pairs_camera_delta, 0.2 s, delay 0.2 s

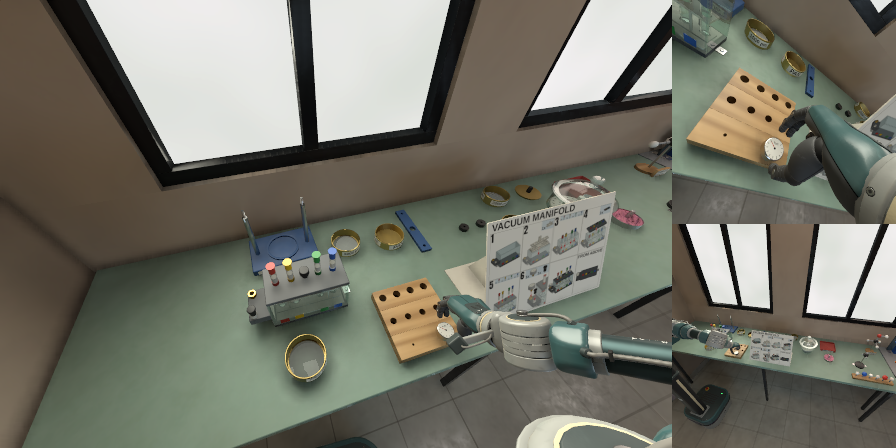R 278 251 612, 1 70 71, -14 -71 69, 53, tips 15 13 124, 24 81 125, 6 81 125, -10 40 66, -21 39 60. Base. Head -12 46. Camera 702, 0 -70 -72

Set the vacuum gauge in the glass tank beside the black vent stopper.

position x=-1 y=+16 z=+20 rotation rx=-0.1 ry=-0.4 rz=+0.4 grip=-13 thumb thumb_x=+0 thumb_y=+6 thumb_z=+0 index index_x=+0 index_y=-6 index_z=+0 middle middle_x=+0 middle_y=-5 middle_z=+0 ring ring_x=+0 ring_y=-1 ring_z=+0 little little_x=+0 little_y=-1 little_z=+0 | base forward=+0 left=+0 turn_left=+0.0
